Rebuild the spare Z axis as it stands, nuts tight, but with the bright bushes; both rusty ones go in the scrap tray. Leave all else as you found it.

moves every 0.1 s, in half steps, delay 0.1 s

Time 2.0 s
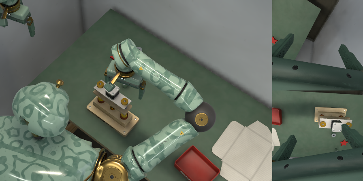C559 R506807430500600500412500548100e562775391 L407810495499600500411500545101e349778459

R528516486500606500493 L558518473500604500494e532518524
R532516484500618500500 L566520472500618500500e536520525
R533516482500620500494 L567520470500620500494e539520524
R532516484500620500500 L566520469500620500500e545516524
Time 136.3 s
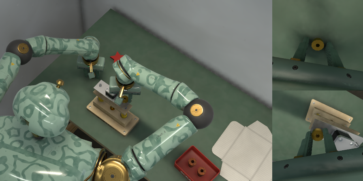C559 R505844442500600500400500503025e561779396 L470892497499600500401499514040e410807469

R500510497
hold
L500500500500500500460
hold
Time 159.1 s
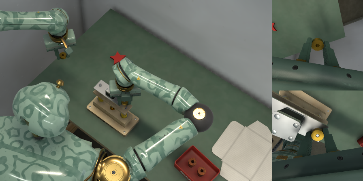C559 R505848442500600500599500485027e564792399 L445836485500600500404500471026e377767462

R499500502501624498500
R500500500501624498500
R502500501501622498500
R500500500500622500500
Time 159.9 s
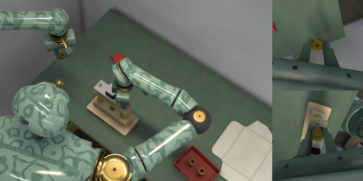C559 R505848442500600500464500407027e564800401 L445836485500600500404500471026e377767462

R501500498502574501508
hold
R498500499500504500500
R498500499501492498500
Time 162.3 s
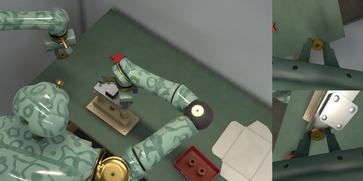C559 R505848442500600500470500595035e562784398 L445836485500600500404500471026e377767462

R500498500500376500500
R500498500500376500500
R500498497498378499500
R500500500498386499465
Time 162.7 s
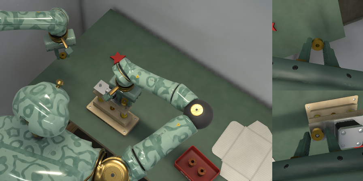C559 R505848442500600500407500536035e561781398 L445836485500600500404500471026e377767462

R500500500500426500500
R500498497500472500500
R500498497
R500498497500508500500
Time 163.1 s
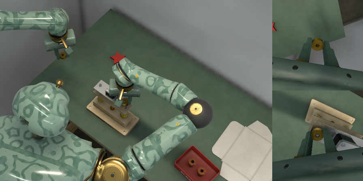C559 R505848442500600500400500503025e561781397 L445836485500600500404500471026e377767462

R500498497500550500500
R500498497500596500500
R500498497500618500500e502506501
R498500499502624501500
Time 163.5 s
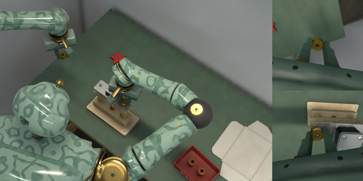C559 R505848442500600500417500556025e561782398 L445836485500600500404500471026e377767462

R498500499502624501500
R498500499502624501500
R498500499502622501500
R498500499503622500500
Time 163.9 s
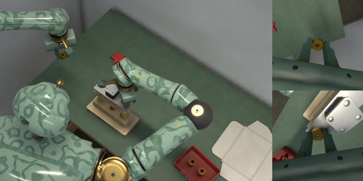C559 R505848442500600499493501600025e562785398 L445836485500600500404500471026e377767462

R497500500503624500500
R497500500503624500500
R497500500503622500500e500508503
R499500502503622500500
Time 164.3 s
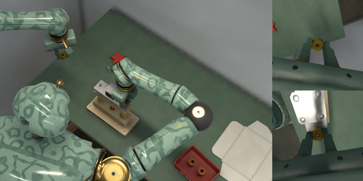C559 R505848442500600499574501568025e563787398 L445836485500600500404500471026e377767462

R499500502503622500500
R499500502503624500500
R499500502503624500500
R500500503501624498500
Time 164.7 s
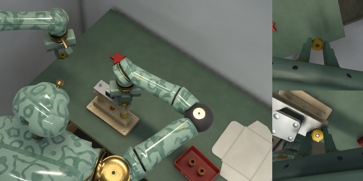C559 R505848441499600499599501485025e564791399 L445836485500600500404500471026e377767462

R500500503501624498500
R500500503501622498500
R500500503501622498500
R502500501501624498500
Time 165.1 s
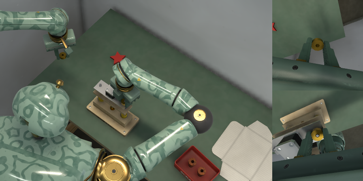C559 R504848442499600500550500414025e564795400 L445836485500600500404500471026e377767462

R502500501501624498500
R502500501500624497500
R503500500500624497500
R503500500501616498500
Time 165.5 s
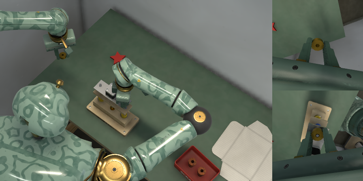C559 R504848442500600500475500403025e564799400 L445836485500600500404500471026e377767462

R501500498501574498500
R501500498501530498500
hold
hold
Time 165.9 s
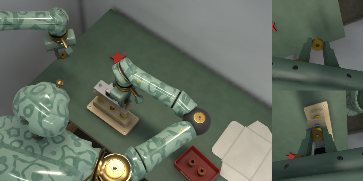C559 R505848442500600500436500423025e564802401 L445836485500600500404500471026e377767462

R501500498500502500510
hold
hold
hold
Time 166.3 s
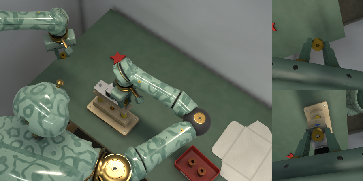C559 R505848442500600500436500424035e564802401 L445836485500600500404500471026e377767462

R498498499501492498500
R498498499500450500500
R501500498500406500500
R501500498500384500500
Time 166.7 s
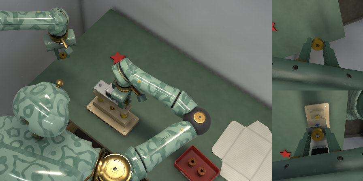C559 R505848442500600500465500406035e564800401 L445836485500600500404500471026e377767462

R500498500500378500500e498470496
R498498499500378500500
R498498499500386500465
R501498498500428500500
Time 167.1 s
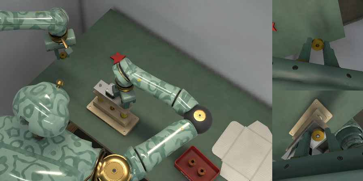C559 R505848442500600500549500413027e564795400 L445836485500600500404500471026e377767462

R500498500500472500500
hold
hold
hold
R500498500501548498500
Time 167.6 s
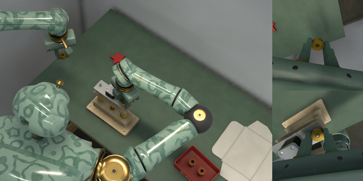C559 R505848442500600500559500419027e564795400 L445836485500600500404500471026e377767462

R500498500501598498500
R500498500500622500500
R498498499502614501500
R498498499500574500500
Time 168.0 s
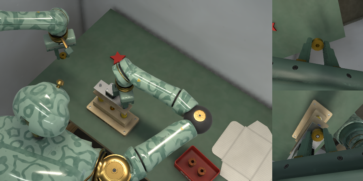C559 R505848442500600500497500400025e564798400 L445836485500600500404500471026e377767462

R498498499500530500500
hold
hold
hold
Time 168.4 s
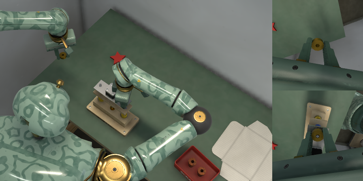C559 R505848442500600500476500403025e564799401 L445836485500600500404500471026e377767462

hold
R500498500500502500517
hold
R498500499
hold
R498490499 L506498495
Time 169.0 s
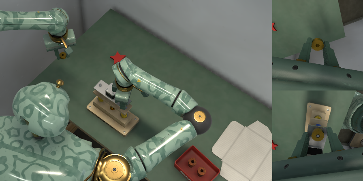C559 R505848442500600500475500403042e564799401 L445836485500600500404500471026e377767462

R498472499 L521500486
R505448494 L546500469
R514422485502496501500 L572502451
R534420468502490501500 L588504439
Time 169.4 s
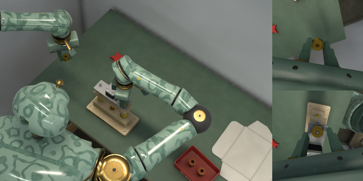C559 R505843442500600500475500403042e564796400 L449837482500600500404500471026e381766462

R559440444500482500500 L598504433
R580460427497476500500 L599508431
R587472420499472502500 L595514433
R586476419500472500500 L578518446
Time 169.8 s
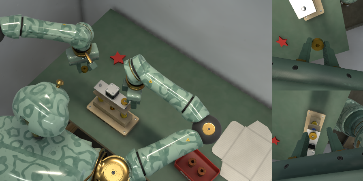C559 R519829430500600500489500401042e572790379 L471838467499600500404499471026e404765458

R583478422498474499500 L556516462
R569482434498478499500 L531510478
R550488453498484499500
R530492473498490499500
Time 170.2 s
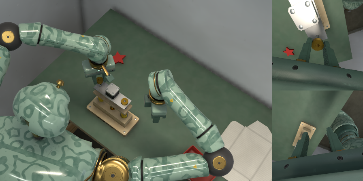C559 R535825415499600501506501400042e576794359 L482841460499600500404499471026e412767456

hold
hold
hold
R500500497500500500500 L498500499
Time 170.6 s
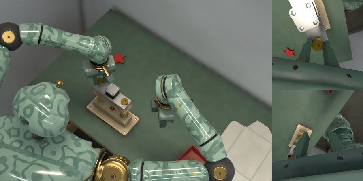C559 R537824413500600500509500400042e576794357 L482841460500600500404500471026e412767456

L497504498
L498508499
L498512499
L498516499
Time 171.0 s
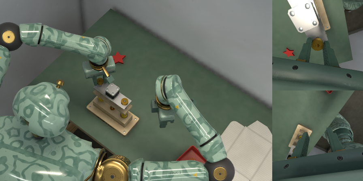C559 R537824413500600500509500400042e576794357 L481843460500600500404500471026e412768457

L498518499
hold
hold
hold
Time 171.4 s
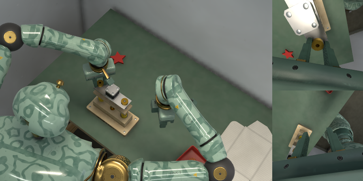C559 R537824413500600500509500400042e576794357 L481846460500600500404500471026e412769457

L500504500
L499510502500508500500
L498508499500548500500
L497502500500592500500
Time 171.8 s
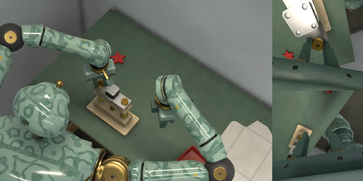C559 R538824413500600500509500400042e576794357 L482847460500600500403500477026e412770458

L497502500500614500500
L497504500500620500500
L497504500502620501500
L497504500502620501500
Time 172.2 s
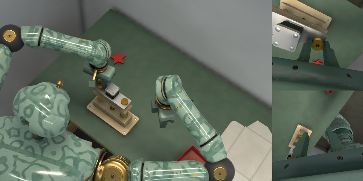C559 R538824413500600500509500400042e576794357 L481847460500600500416500555026e410778463

L498504499500620503500
L498504499500620503500
L498504499500620500500
L498504499500622500500
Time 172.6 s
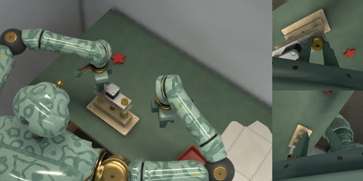C559 R538824413500600500509500400042e576794357 L481847460500600500498500600026e409791467

L497504498502620501500
L497504498502620501500
L497504498500620500500
L497504498499622502500
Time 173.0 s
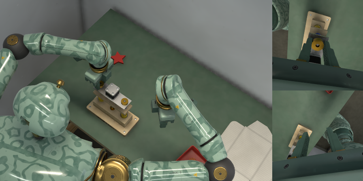C559 R538824413500600500509500400042e576794357 L482847460500600500567500574026e410797468

L497504498499622502500
L497504498500620500500e510554497
L497504498500620500500
L495504496499622502500
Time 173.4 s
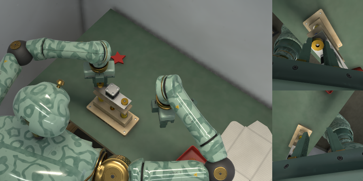C559 R538824413500600500509500400042e576794357 L482847460500600500599500486026e412809468

L495504496499622502500e508532496
R497498500 L495504496500620500500e504516498
L497504498500620500500e500506500
L497504498502620501500e500502500
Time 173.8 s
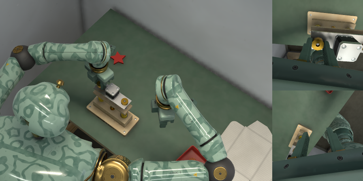C559 R537824413500600500509500400042e576794357 L482847460501600500553500415025e413813468

L497504498502620501500e500502500
L497504498499612502510e500502500
L497504498499572502500
L498500499500530500500
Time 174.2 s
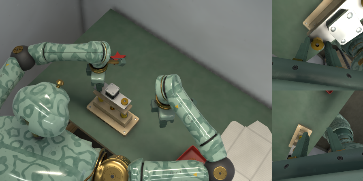C559 R537824413500600500509500400042e576794357 L481847460500600499483499401035e413814468

L500498500
L500498500502492501500
L500500500502448501500
L500498500500404500500
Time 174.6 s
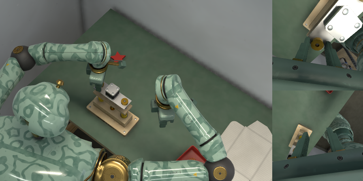C559 R537824413500600500509500400042e576794357 L481847460500600500486500401035e413814468

L497498500501382498500
L498498499501378498500
L500498500501376498500
L500498500498376499500
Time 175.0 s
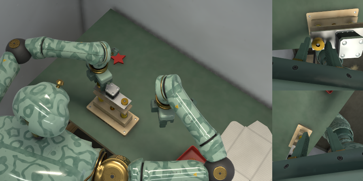C559 R537824413500600500509500400042e576794357 L481847460500600501573501432035e410802469

L500498500498378499500
L500498500500378500500
L498498499500378500500
L500498497500378500500
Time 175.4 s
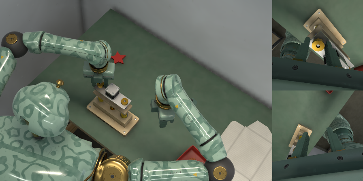C559 R537824413500600500509500400042e576794357 L481847460500600500599500515035e409791467

L500498500501378498500
L500498500501378498500
L498498499498378499500
L498498499498378499500
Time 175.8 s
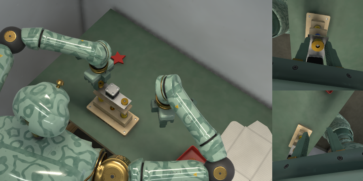C559 R537824413500600500509500400042e576794357 L481847460500600500550500586035e410781464

L500498500498378499500
L500498500500378500500
L501496498500378500500
L500498500501378498500e508464476
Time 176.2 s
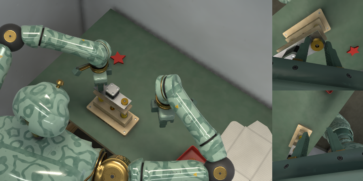C559 R537824413500600500509500400042e576794357 L481847460499600500464500593035e412772459

L498498499500376497500e505480486
L498498499498376499500e502496497
L498498499498378499500e499500502
L500500500498378499500e502502501
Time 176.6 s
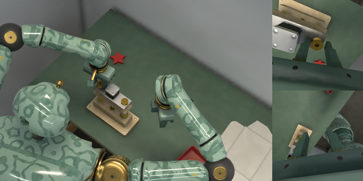C559 R537824413500600500509500400042e576794357 L481847460500600500405500530035e412769457

L500500500498378499500e499502502
L501500498500386500465
L498498499501426498500
L498498499501472498500
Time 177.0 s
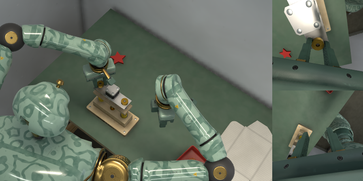C559 R537824413500600500509500400042e576794357 L481847460500600500409500459027e413768456

hold
L500498497500508500500
L500498497500550500500
L500498497500596500500
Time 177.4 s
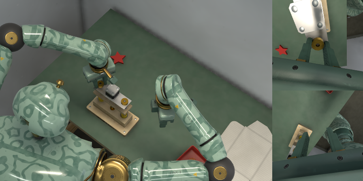C559 R537824413500600500509500400042e576794357 L481847460500600500406500467026e413768457

L500498497500620500500
L497498498500624500500
L497498498502624501500
L497500498500624503500
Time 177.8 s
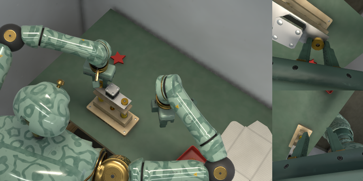C559 R538824413500600500509500400042e576794357 L482847460500600500414500551026e410778463

L495500496500624503500
L495500496499626502500
L494500498500626503500
L494500498502624501500
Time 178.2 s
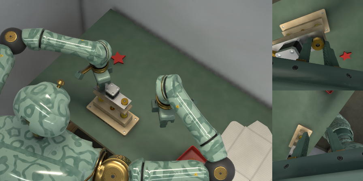C559 R538824413500600500509500400042e576794357 L482847460500600500487500599026e409789467

L494500498502624501500
L494500498500626503500
L496500499500624503500
L497500498499624502500e508554503
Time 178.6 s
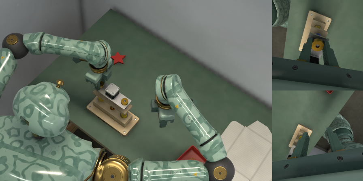C559 R538824413500600500509500400042e576794357 L481847460500600500569500572025e410799468

L497500498500624500500
L498502496500624500500
L496502495500624500500
L496502495500624500500e512550494
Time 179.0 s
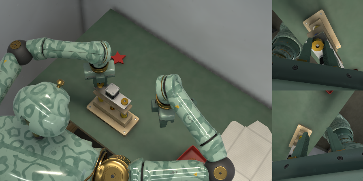C559 R538824413500600500509500400042e576794357 L482847460500600500600500491025e412809468

L496502495499624502500e509538494
L495502496499624502500e505518496
L495502496500626500500e500506500
L495502496500626500500e497502500
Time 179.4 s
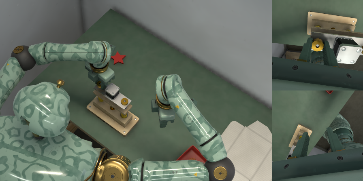C559 R538824413500600500509500400042e576794357 L482847460500600500565500424025e413814468

L494502495500624503500e497498500
L494502498500614503510e497498500
L494502498499574502500
L494502498499530502500
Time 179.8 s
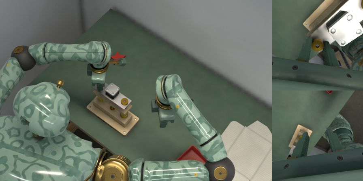C559 R537824413500600500509500400042e576794357 L481847460500600500483500401035e413814467

hold
hold
hold
L498498499
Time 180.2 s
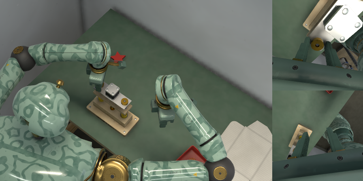C559 R537824413500600500509500400042e576794357 L481848460500600500481500402035e413814467

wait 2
L500498500501450498500
L500498500501400498500
L500498500500378500500
L500498500500378500500
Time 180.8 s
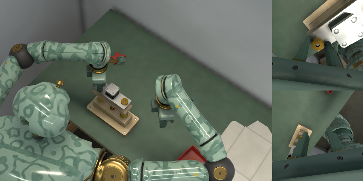C559 R537824413500600500509500400042e576794357 L481848460500600500515500401035e412810468

L500498500500376500500
L498498499500378500500
L498498499501378498500
L500498500501378498500
